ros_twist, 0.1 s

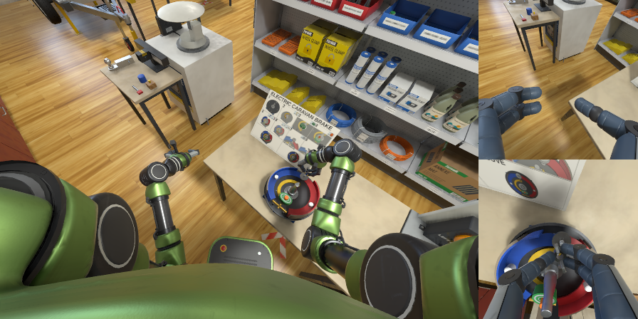R 505 -270 950, 0 0 -100, -27 -96 -1, 8, tips 0 -13 144, 12 12 146, -12 13 146. L 493 318 1026, 72 27 -64, 34 -94 0, 44, tips 0 31 129, 12 -30 131, -12 -30 131. Base. Camera 99 8 1708, 49 6 -87, 12 -99 0

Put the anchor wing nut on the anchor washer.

right_twist: {linear: {x: -0.001, y: 0.000, z: -0.008}, angular: {x: 0.00, y: 0.00, z: 0.00}}
right_gripper: {position: 0.000}
right_thumb: {thumb_x: 0.000, thumb_y: 0.000, thumb_z: 0.000}
right_index: {index_x: 0.000, index_y: 0.000, index_z: 0.000}
right_middle: {middle_x: 0.000, middle_y: 0.000, middle_z: 0.000}
left_twist: {linear: {x: 0.000, y: 0.000, z: 0.000}, angular: {x: 0.00, y: 0.00, z: 0.00}}
left_gripper: {position: 0.043}
left_thumb: {thumb_x: 0.000, thumb_y: 0.000, thumb_z: 0.000}
left_index: {index_x: 0.000, index_y: 0.000, index_z: 0.000}
left_middle: {middle_x: 0.000, middle_y: 0.000, middle_z: 0.000}
cmd_vel: {linear: {x: 0.000, y: 0.000}, angular: {z: 0.00}}
